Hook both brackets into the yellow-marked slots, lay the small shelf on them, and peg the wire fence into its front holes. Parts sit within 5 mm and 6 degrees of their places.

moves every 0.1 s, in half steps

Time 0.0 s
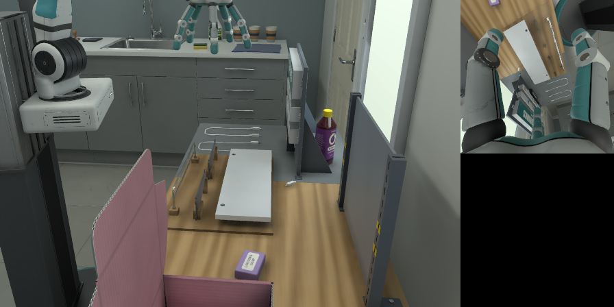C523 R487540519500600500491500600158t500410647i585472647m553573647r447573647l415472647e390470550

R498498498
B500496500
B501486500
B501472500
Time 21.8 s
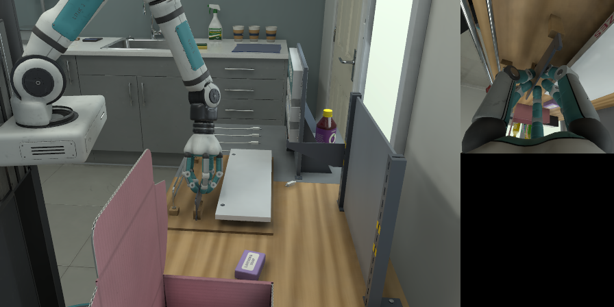C523 R478637510497594466575480437019t500482647i518494647m509512647r489515647l484494647e437488517

Rt500506500i494502500m496495500r503495500l505502500
Rt500506499i494502499m496495499r503495499l506502499
Rt500501499i494502499m496494499r504495499l501500499
Ri494502499m495494501r504495499
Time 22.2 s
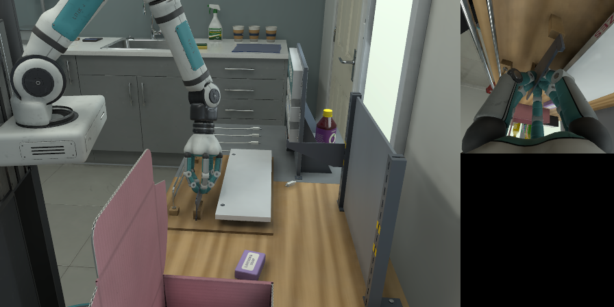C523 R478637510497594466575480437009t500485647i513496647m506508648r492511648l486495647e437488517

Ri494502499r503494499
Ri493502499r504494499
Ri492503501m497496499r506492501
Ri491503500
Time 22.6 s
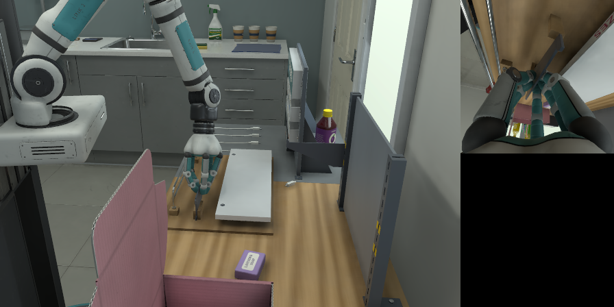C523 R478637510497594466575480437009t500484647i511496651m505507651r493509652l485494647e437488517

Rt500509495i485505489m490486490r510487488l512505493
Rt500517490i475508478m482475480r517478477l522508485
Rt500522486i469511471m478470472r521473469l528511479
Rm480472474r520474472l525511481
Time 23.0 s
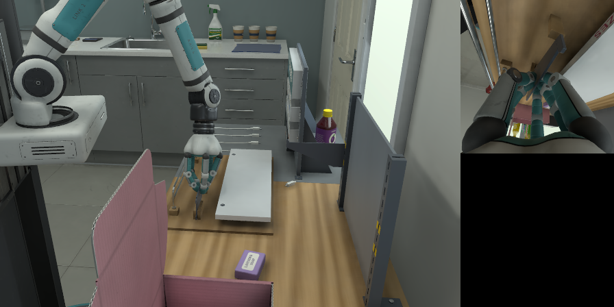C523 R478638510497594466575480437001t500487645i510496648m502503649r494508648l490495645e437488517

Ri470510475
R498494498r519474474
R498478498
R498460498
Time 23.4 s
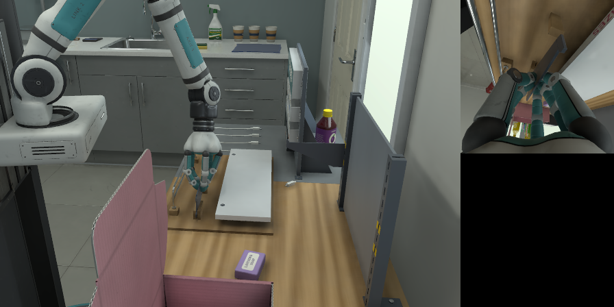C523 R478635510497594466575480437001t500488645i510497648m502503649r494508648l490495645e435487517

R498458498
R501464494500498502500
R510466481500492502500
R520460469503482504500
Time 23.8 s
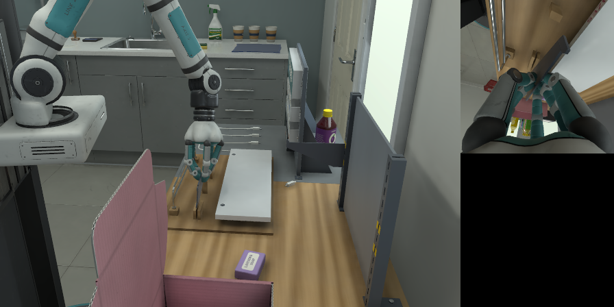C523 R480627507497594466578481440001t500488645i510497648m502503649r494508648l490495645e430482514

R530454457503474505500
R536450448503468505500i469510474l522511483
R541452440503466504500
R542456438503464504500
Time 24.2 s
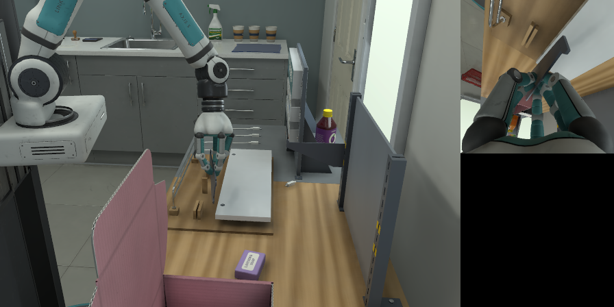C523 R489617496502595469591485460001t500488645i510497648m502503649r494508648l490495645e424478507

R544462436503464504500
R545468433502464502500
R547474431502464500500
R547478429502466500500
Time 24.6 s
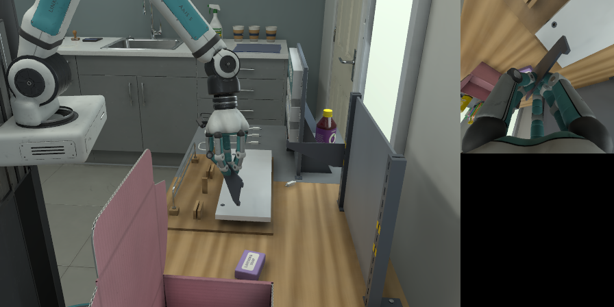C523 R499611482508596473598487486001t500488645i510497648m502503649r494508648l490495645e423477501

R545482429502466500500
R545486431502466500500t500518488i468510473l521511484
R543490434500468498500
R543494434500470498500
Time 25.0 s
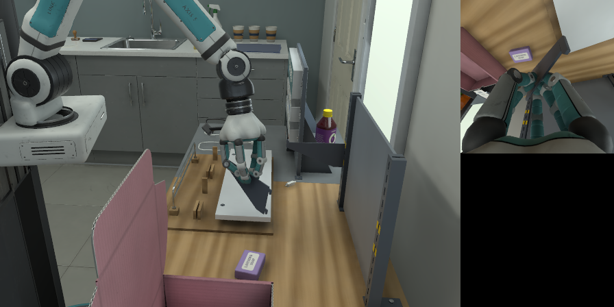C523 R509609467515596477599487510001t500488645i510497648m502503649r494508648l490495645e425479494

R542494436502470498500
R540496439502472498500
R538496439502472498500
R536496439501472496500
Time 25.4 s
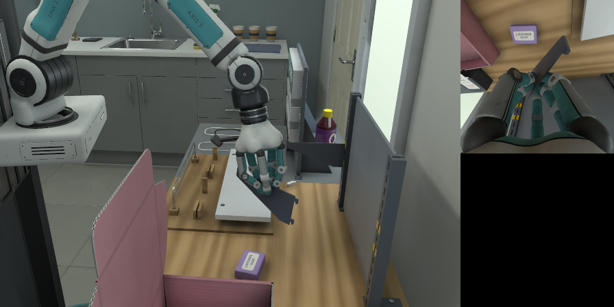C523 R519608454521596483594485530001t500488645i510497648m502503649r494508648l490495645e430482488

R537496441501472496500t500518489i467510472
R537496441501474496500
R535496442501474496500
R535494442501474496500
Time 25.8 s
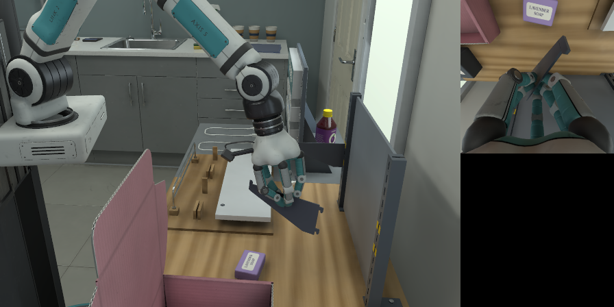C523 R528608441526596489586482548001t500488645i510497648m502503649r494508648l490495645e434487480

R534492440501472496500i467509471m481473475l520512485
R534494440503472493500
R534494438502472491500
R530492439502474491500
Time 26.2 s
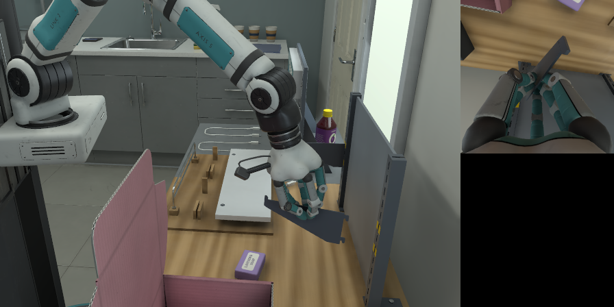C523 R536607428532595497573478564001t500488645i509497648m502503649r494508648l490495645e439493472

R527492443502476491500
R524494450503478493500
R519494463501482494500
R513494475501488496500
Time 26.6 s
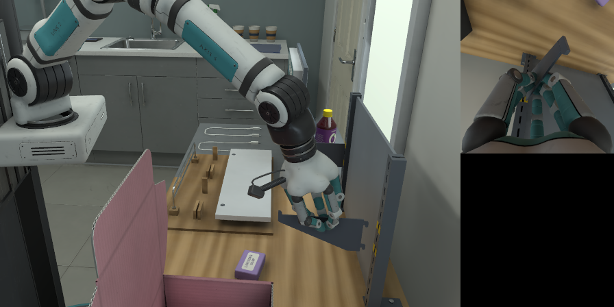C523 R541606418536593504562473574001t500488645i509497648m502503649r494508648l490495645e442500465

hold
R500496498i466509470l520512486
hold
R498496502500500498500
hold
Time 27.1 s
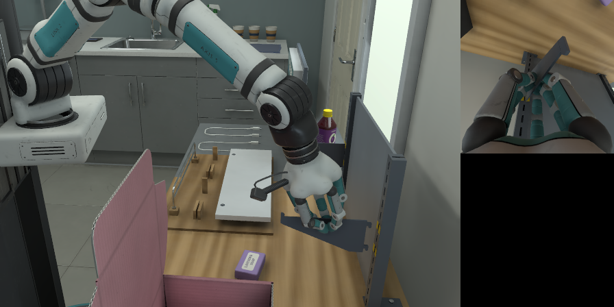C523 R542606417537593504561472575001t500488645i509497648m502503649r494508648l490495645e442501463

hold
R496496501
hold
R502498500
R512500498498500502500
